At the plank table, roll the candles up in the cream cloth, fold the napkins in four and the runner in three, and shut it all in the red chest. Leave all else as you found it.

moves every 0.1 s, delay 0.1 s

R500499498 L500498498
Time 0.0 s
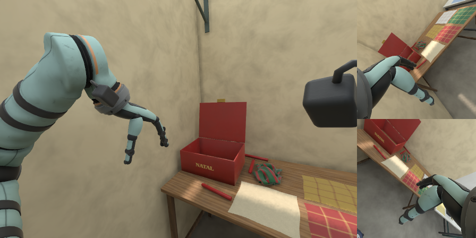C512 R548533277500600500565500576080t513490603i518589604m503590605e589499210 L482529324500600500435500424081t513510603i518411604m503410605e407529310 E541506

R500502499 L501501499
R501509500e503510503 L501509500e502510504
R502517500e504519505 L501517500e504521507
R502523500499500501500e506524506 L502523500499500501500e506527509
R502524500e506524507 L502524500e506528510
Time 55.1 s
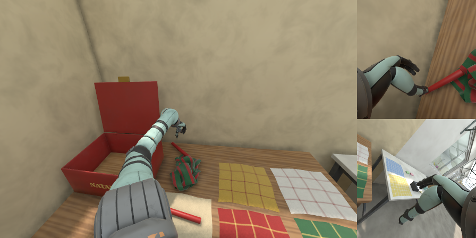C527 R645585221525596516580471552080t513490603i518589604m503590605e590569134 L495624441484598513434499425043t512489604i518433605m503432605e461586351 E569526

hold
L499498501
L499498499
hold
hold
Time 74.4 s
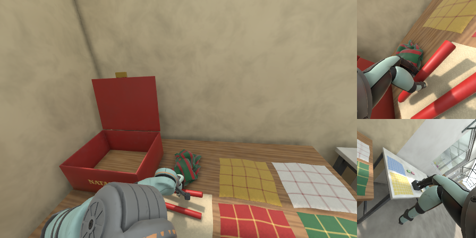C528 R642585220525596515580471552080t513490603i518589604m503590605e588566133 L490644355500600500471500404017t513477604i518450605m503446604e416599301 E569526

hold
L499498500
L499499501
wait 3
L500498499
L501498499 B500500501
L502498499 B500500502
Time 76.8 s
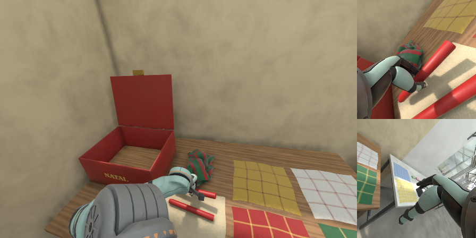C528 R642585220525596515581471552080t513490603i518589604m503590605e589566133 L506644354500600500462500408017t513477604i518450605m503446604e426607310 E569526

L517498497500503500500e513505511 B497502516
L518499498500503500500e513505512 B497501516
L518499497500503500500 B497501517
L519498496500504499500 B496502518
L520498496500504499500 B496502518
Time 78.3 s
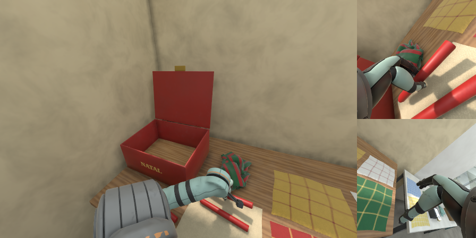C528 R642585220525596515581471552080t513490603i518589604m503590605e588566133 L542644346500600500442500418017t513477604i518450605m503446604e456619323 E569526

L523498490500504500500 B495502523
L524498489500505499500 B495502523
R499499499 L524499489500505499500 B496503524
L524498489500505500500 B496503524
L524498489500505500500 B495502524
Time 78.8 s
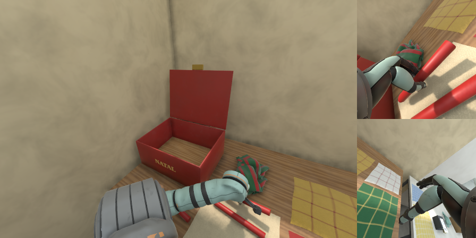C528 R642585220525596515581471552080t513490603i518589604m503590605e589566134 L556644341500600500435500424017t513477604i518450605m503446604e469621324 E569526

L523498488500505500500 B495502525
L523498487500505499500 B495502525
L524498486500505499500 B495502524
L523498486500505500500e523499501 B495502524
L523498487500505500500e522498501 B495502525
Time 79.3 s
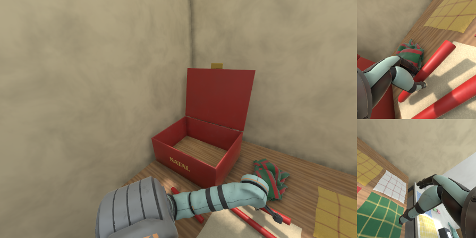C528 R642585220525596515581471552080t513490603i518589604m503590605e589566133 L570644334500600500428500430017t513477604i518450605m503446604e481622324 E569526

L523498486499505499500e522499499 B495502525
L522498485499505499500 B495502524
L521498485500505500500 B495502524
L521498484500505500500 B495503524
L521498484500505499500 B496503524
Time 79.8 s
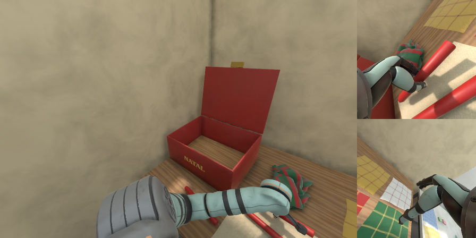C528 R642585220525596515581471552080t513490603i518589604m503590605e588566133 L582644326500600500422500438017t513477604i518450605m503446604e493621322 E569526

L521498485500504499500 B496502524
L520498484500504500500 B495502524
L519498483500505500500 B495502523
L518498483500505499500 B495502523
L518498483500504499500e518494497 B495502523
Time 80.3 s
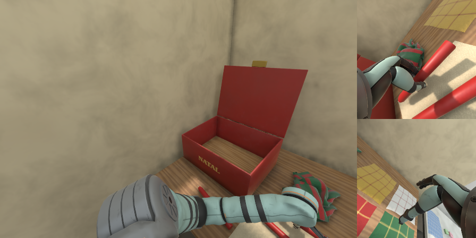C528 R642585220525596515581471552080t513490603i518589604m503590605e588566133 L594644317500600500417500445017t513477604i518450605m503446604e504620318 E569526

L518498483499504499500 B496502522
L517498484500505500500 B496502522
L517498484500505500500 B496502522
L516498484500504500500 B496502521
L515498484500504499500 B496502520
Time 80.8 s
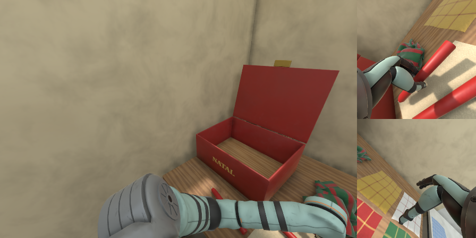C528 R642585220525596515581471552080t513490603i518589604m503590605e588566133 L605644307500600500412500452017t513477604i518450605m503446604e514617315 E569526

L514498483499504499500 B496502520
L513498484500504500500 B496501519
L513497485500504500500 B496501519
L512498485500503499500 B496502518
L511498485500503499500 B497502517
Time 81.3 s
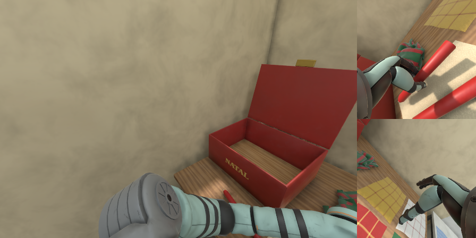C528 R642585220525596515581471552080t513490603i518589604m503590605e588566133 L613644299500600500409500459017t513477604i518450605m503446604e521614311 E569526

L510498486500504500500 B497501517
L511498486499504500500 B497501517
L510498486499503499500 B497502516
L508498487500503499500 B497502515
L508498488e511493496 B497501514
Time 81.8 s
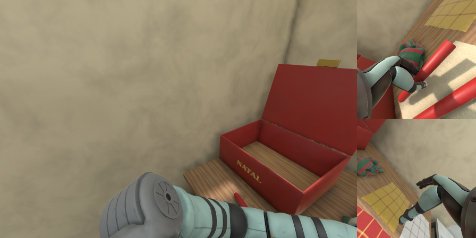C528 R642585220525596515581471552080t513490603i518589604m503590605e588566133 L619644290500600500406500465017t513477604i518450605m503446604e527612307 E569526

L508497489500502500500 B497501513
L507498489500503500500 B497501512
L506498489500503500500 B498501512
L505498490500502500500 B498501511
L505498492500502500500 B498501510
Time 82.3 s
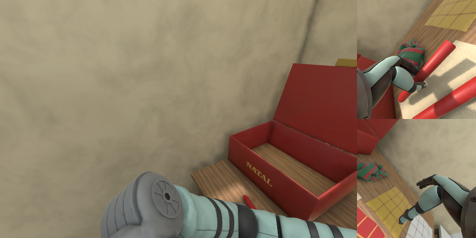C528 R642585220525596515581471552080t513490603i518589604m503590605e588566133 L624644284500600500405500469017t513477604i518450605m503446604e532608304 E569526

L504498492500502499500 B498501509
L504498492 B498501509
L503498493500501500500 B499501508
L503498495500502500500 B499500506
L503498496 B499500505
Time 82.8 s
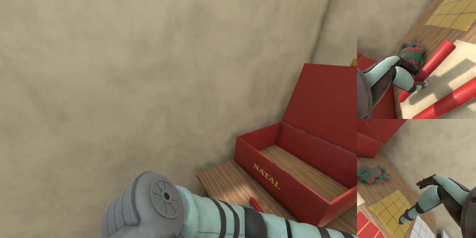C528 R642585220525596515581471552080t513490603i518589604m503590605e588566132 L627644279500600500404500472017t513477604i518450605m503446604e535607301 E569526

L501498496 B499501505
L500498496 B499501504
L500497498499501500500 B499500503
L500497499 B500500502
L500498499
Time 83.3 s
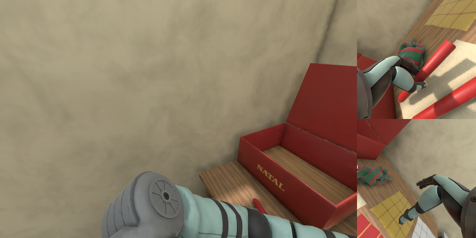C528 R641585220525596515580471552080t513490603i518589604m503590605e588566132 L628644277500600500404500474017t513477604i518450605m503446604e537606300 E569526

hold
hold
hold
hold
E489504
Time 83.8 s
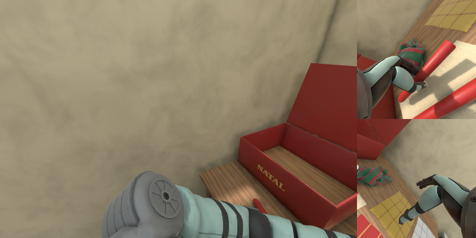C528 R641585220525596516581471552080t513490603i518589604m503590605e587566132 L628644277500600500404500474017t513477604i518450605m503446604e537606299 E569526

E465511
E432520
E400529
E375536
E360541
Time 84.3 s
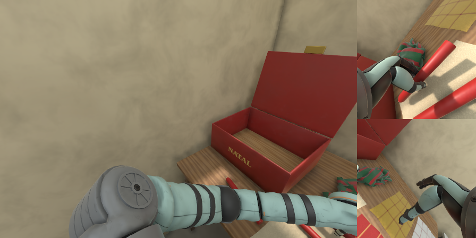C535 R637582264519596522561471574080t513490603i518589604m503590605e613563165 L607641315500600500416500445017t513477604i518450605m503446604e513603308 E551531

E355542
E362540
E380535
E408526
E443516
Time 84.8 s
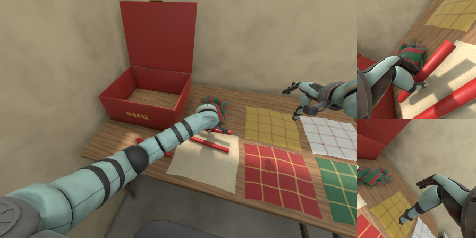C549 R576577350499596529495471596080t513490603i518589604m503590605e626558259 L520636367500600500475500403017t513477604i518450605m503446604e455598298 E508543

hold
hold
hold
hold
hold
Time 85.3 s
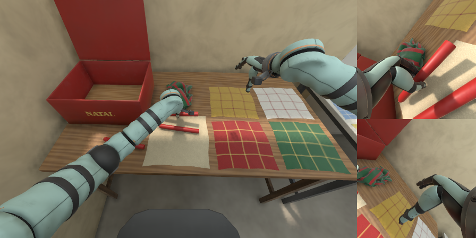C551 R559576360495596529481471594080t513490603i518589604m503590605e620557277 L500635369500600500489500401017t513477604i518450605m503446604e446597291 E500546

hold
L500495493500497503500
L501492487501494506500
L501492483501494508500
L502493480500494508500
L501496478500496505500
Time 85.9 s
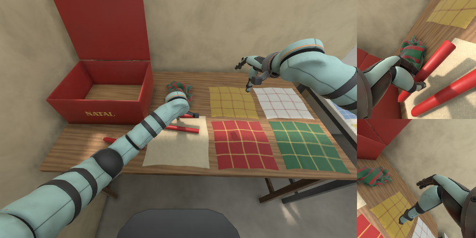C551 R559576360495596529481471594080t513490603i518589604m503590605e620557277 L501633362490599500498500400017t513477604i518450605m503446604e450600288 E500546

L500498477e496509492
L499499477e490507495
L499501478e493507493
L499505479
L499507480
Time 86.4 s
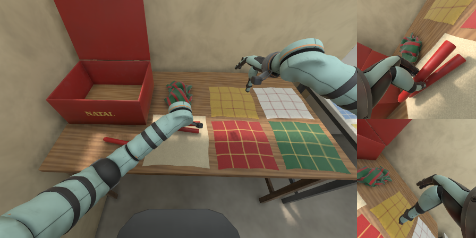C551 R559576360495596529481471594080t513490603i518589604m503590605e620557278 L501634350489599500499500400017t513477604i518450605m503446604e447606283 E500546

L500511483
L499514486
L498513491500500498500
L499509496500500496500
L499504498
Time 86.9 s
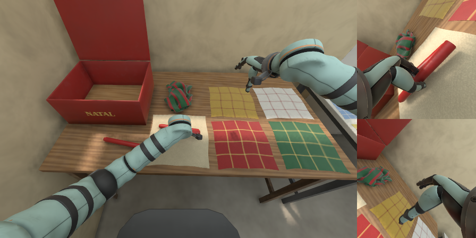C551 R559576360495596529481471594080t513490603i518589604m503590605e620557278 L501641344491600500499500400017t513477604i518450605m503447604e444610278 E500546

hold
hold
L499499500500500499500
hold
L499500499500500498500
L499501499
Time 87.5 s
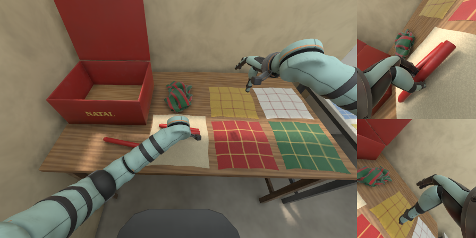C551 R559576360495596529481471594080t513490603i518589604m503590605e620557278 L501642344493600500499500400016t513477604i518450605m503447604e443610278 E500546

L498502500500500498500
L498502500
L499501499499500498500
L499501499500500498500
L499501499500500498500
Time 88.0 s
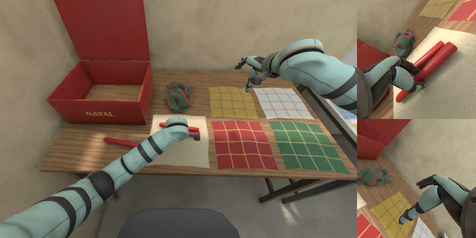C551 R559576360495596529481471594080t513490603i518589604m503590605e620557278 L501643344496600500499500400016t513477604i518450605m503447604e442610277 E500546

hold
hold
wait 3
L498498499
hold
hold
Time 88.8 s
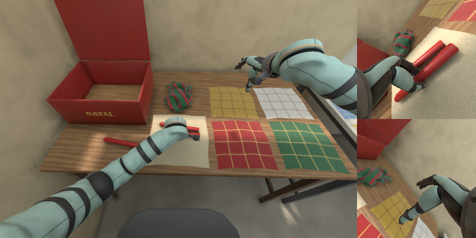C551 R559576360495596529481471594080t513490603i518589604m503590605e620557278 L501644344497600500499500400016t513477604i518450605m503447604e441611277 E500546

hold
L499499499t501494499i499504499m500501500
Lt499500500i500501500m500501500
Lt500501500i500499500m500499500
Lt500502500i500498500m500498500
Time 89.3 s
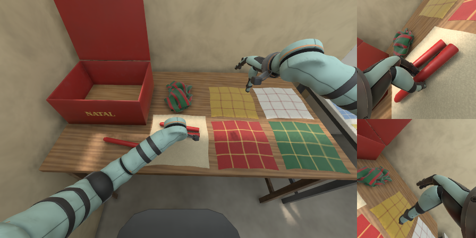C551 R559576360495596529481471594080t513490603i518589604m503590605e620557278 L501644344497600500499500400019t513479605i518449606m503447604e441611277 E500546

Lt500502500i500497500m500497500
Lt500502500i500497500m500496500
Lt500504499i500491499m500494500
Lt500503500m500495501
Lt501500500i500494500
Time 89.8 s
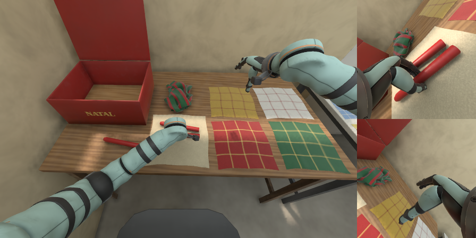C551 R559576360495596529481471594080t513490603i518589604m503590605e620557278 L501644344498600500499500400029t512483604i518441605m503441604e441611277 E500546

Lt500499500i500498500
Lm500499500
Li500501500
hold
hold
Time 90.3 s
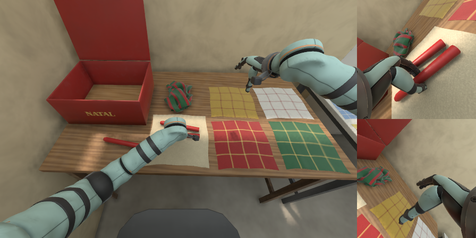C551 R559576360495596529481471594080t513490603i518589604m503590605e620557278 L501644344498600500499499400030t513482604i518440605m503439605e441611277 E500546

L498486498e493493510
L494474497e486488516
L481473495500502500500m500501500e478493508
L470478494500503500500e473499498
L478487495500502500500
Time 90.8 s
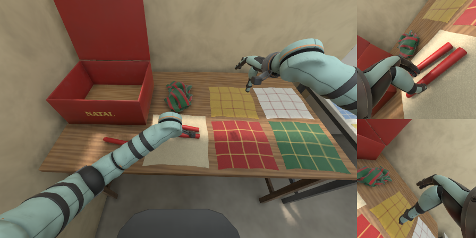C551 R559576360495596529481471594080t513490603i518589604m503590605e620557278 L493634343498600500497500400029t513482604i518440605m503440605e432608279 E500546

L492495497
L498498499
L500498500500500500500
L496498499500501500500t500503500i500496500m500497500
L479497496500503499500t500505500i500495500m500495500
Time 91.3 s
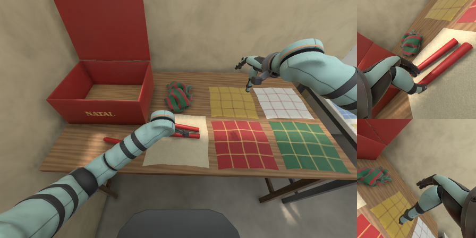C551 R559576360495596529481471594080t513490603i518589604m503590605e620557278 L491633342497600500496500400030t513482604i518439605m503439605e430608279 E500546

L463496493500504499500i500495500
L455495491500505499500
L454495491499505499500e456493486
L455496491499505499500e457489485
L455496492500505500500
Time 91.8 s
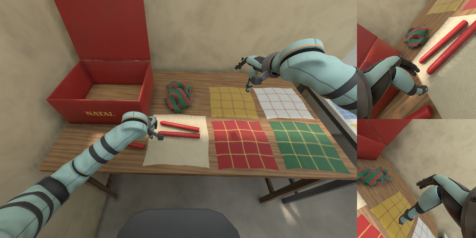C551 R559576360495596529481471594080t513490603i518589604m503590605e621557278 L468631338500600500486500401039t513487604i518435605m503435605e408606271 E500546

L455496492500505500500
L455499491500504499500
L456504492500503499500
L458508493500502500500
L467509494
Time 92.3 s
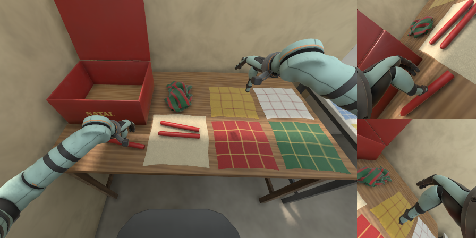C551 R559576360495596529481471594080t513490603i518589604m503590605e621557278 L444632335501600500479501402039t513487604i518435605m503435605e388598257 E500546

L478506496499501501500
L489502498
L497500499500500500500
hold
hold
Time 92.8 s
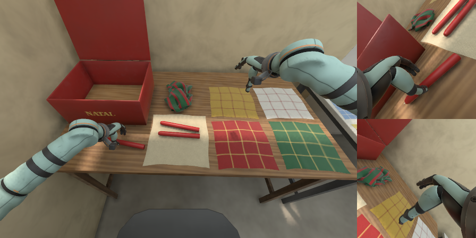C551 R559576360495596529481471594080t513490603i518589604m503590605e621557278 L438635334500600500478500402039t513487604i518435605m503435605e385596254 E500546

hold
hold
hold
L501499499
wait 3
L500501499
L500505499
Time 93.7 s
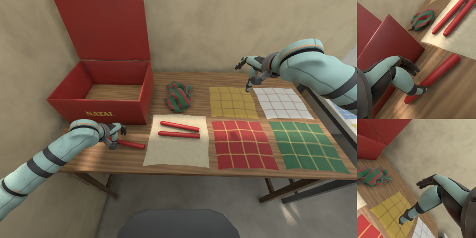C551 R559576360495596529481471594080t513490603i518589604m503590605e621557278 L438635334500600500478500402039t513487604i518435605m503435605e385596254 E500546

L501508499
L502509499501501500500
L501510500
L501509500
L500507499
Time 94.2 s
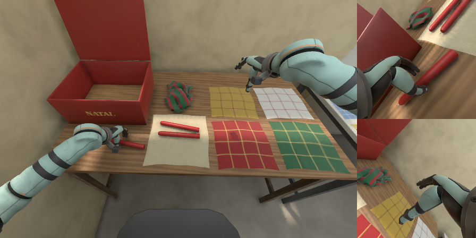C551 R559576360495596529481471594080t513490603i518589604m503590605e621557278 L439641334500600500478500403039t513487604i518435605m503435605e387599253 E500546

L500504499
L500502499
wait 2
L500498499
hold
L500499499
L500501499
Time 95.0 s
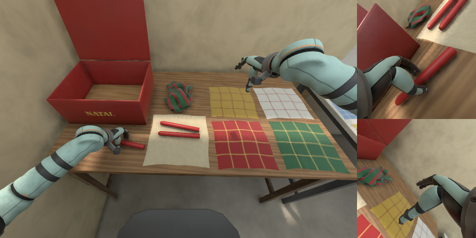C551 R559576360495596529481471594080t513490603i518589604m503590605e621557278 L439643334500600500478500403039t513487604i518435605m503435605e387600252 E500546

L500501499
L500501499
L500501499
L500501499
L500501499
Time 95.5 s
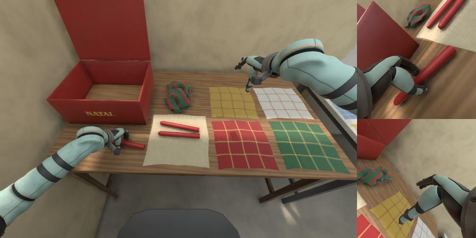C551 R559576360495596529481471594080t513490603i518589604m503590605e621557278 L438644334500600500478500403039t513487604i518435605m503435605e388600252 E500546

L500501499
L500502499
L500499499
hold
hold
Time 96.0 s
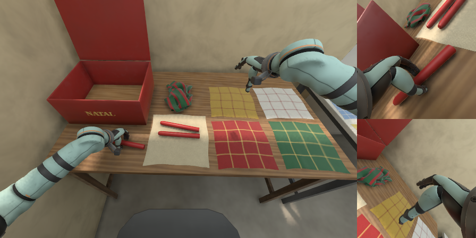C551 R559576360495596529481471594080t513490603i518589604m503590605e620558278 L438644334500600500478500403039t512487604i518434605m503435605e388600252 E500546

hold
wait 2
Lt500495500i500504500m500504500
Li500505500
Lt500495500m500505500
L500500500t500495500i500504500m500505500
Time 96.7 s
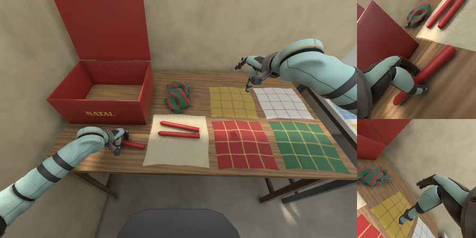C551 R559576360495596529481471594080t513490603i518589604m503590605e621557278 L439644334500600500478500403033t512484604i518438605m503438605e388600252 E500546

Li500504500
L500501499i500504500m500505500
Lt500495500i500504500m500504500
L500500500i500504500m500505500
Lt501495500i500504500m500505500
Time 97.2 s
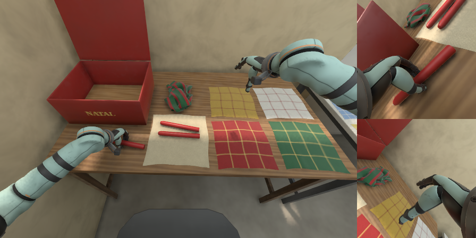C551 R559576360495596529481471594080t513490603i518589604m503590605e620558278 L439644334500600500478500403025t512482605i518444605m503445605e388600253 E500546

Lt501494500i500505500m500505500
Lt500493500i500505500m500505500
Lt500493500i500505500m501500500
Lt500497499i500505500m500499500
Lt501492498i500502499m500502499
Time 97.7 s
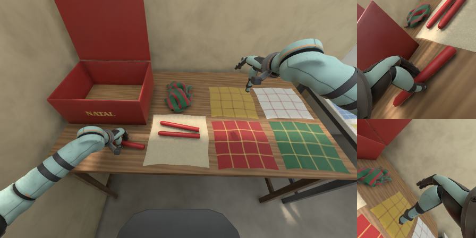C551 R559576360495596529481471594080t513490603i518589604m503590605e620558278 L439644334500600500478500403019t512481606i518449606m504449606e388600253 E500546

Lt501487497i500505498m500505499
L499500499t502483496i499507497m500506498
hold
Li499508497
Lt501485496
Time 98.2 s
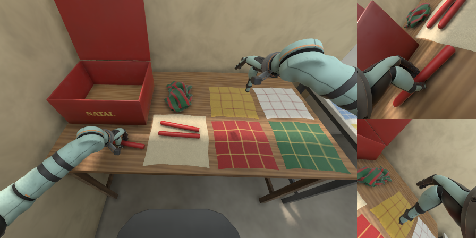C551 R559576360495596529481471594080t513490603i518589604m503590605e620557278 L438644334500600500478500403017t513479605i517449605m503450605e388600252 E500546

hold
hold
hold
hold
L500500500
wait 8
L500498499
L501495499
L501491500t500485496
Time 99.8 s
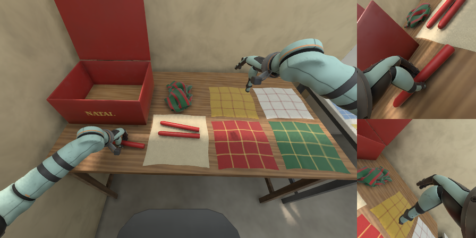C551 R559576360495596529481471594080t513490603i518589604m503590605e621557278 L439643334500600500478500403016t513478605i517450605m503450605e388600252 E500546

L501489499
L501489499
L501489499
L501491499
L501494499
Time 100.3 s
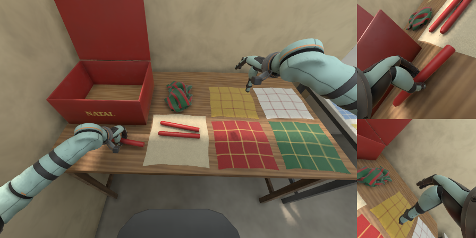C551 R559576360495596529481471594080t513490603i518589604m503590605e621557278 L439639334500600500478501403016t512478605i517450605m503449605e387598253 E500546

L500496499
hold
hold
hold
L509497499500499500500
L519496500500498500500
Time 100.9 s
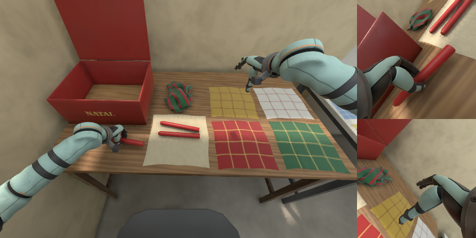C551 R559576360495596529481471594080t513490603i518589604m503590605e621557278 L440638334500600500478500402016t512478605i517450605m503449605e388599254 E500546

L526495500500497500500
L529494500500497500500
L531495499500497500500
L531495499500497500500
L531496499500497500500
